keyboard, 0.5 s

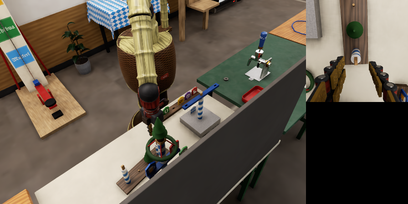R -78 855 657, 0 100 1, -71 -1 70, 46. Base. Camera 1012, -7 69 72, 99 10 0

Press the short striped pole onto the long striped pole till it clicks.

> d2 f24 q1
